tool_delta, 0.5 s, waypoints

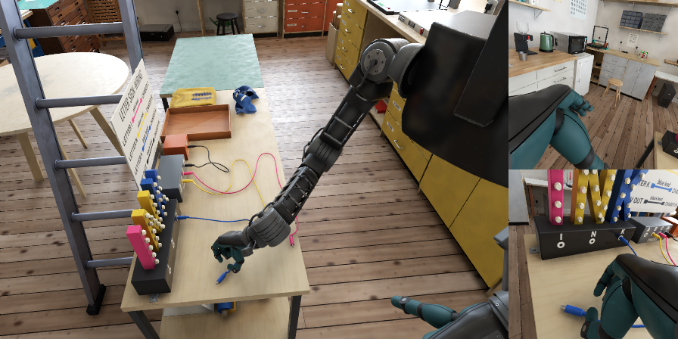R -110 780 466, -22 93 -28, -76 1 65, 11, tips 17 29 106, 17 65 108, 7 44 74, -10 40 66. L 159 448 162, -53 73 43, 67 6 74, 96, tips 15 12 123, 21 -106 124, 4 -106 125, -13 -107 122. Base. Camera 812, -2 66 75, 100 3 0

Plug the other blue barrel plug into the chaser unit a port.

R499498507501500494499t500500500i500500500m500500499r500500499 B500500500
